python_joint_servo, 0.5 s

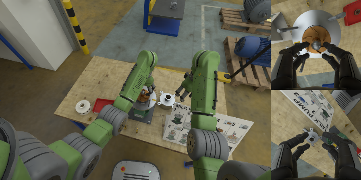R joints 4 -17 87 43 118 150 -10, 498 -229 1064, 0 0 -100, -56 83 0, 36, tips 18 -26 147, 18 26 147, -18 26 147, -18 -26 146. L joints -23 20 33 57 124 143 33, 552 -6 1002, 0 0 -100, 42 91 0, 36, tips 19 26 147, 18 -26 146, -18 -26 146, -18 26 146. Torso joints 827. Base. Head 6 56. Camera 105 6 1662, 56 5 -83, 10 -100 0
right.servo_j([0.075, -0.289, 1.513, 0.757, 2.065, 2.618, -0.181])
right.gripper.move(0.036)
right.move_thumb(0.018, -0.026, 0.147)
right.move_index(0.018, 0.026, 0.147)
right.move_middle(-0.018, 0.026, 0.147)
right.move_ring(-0.018, -0.026, 0.146)
left.servo_j([-0.407, 0.344, 0.582, 1.000, 2.169, 2.490, 0.569])
left.gripper.move(0.036)
left.move_thumb(0.019, 0.026, 0.147)
left.move_index(0.018, -0.026, 0.146)
left.move_middle(-0.018, -0.026, 0.146)
left.move_ring(-0.018, 0.026, 0.146)
torso.move(0.827)
base.move(0.000, 0.000, 0.000)
head.move(0.097, 0.975)

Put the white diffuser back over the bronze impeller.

right.move_thumb(0.018, -0.027, 0.147)
right.move_middle(-0.018, 0.026, 0.146)
right.move_ring(-0.018, -0.025, 0.146)
left.servo_j([-0.381, 0.376, 0.451, 1.142, 2.082, 2.590, 1.438])
left.gripper.move(0.037)
left.move_middle(-0.018, -0.025, 0.147)
left.move_ring(-0.018, 0.025, 0.146)
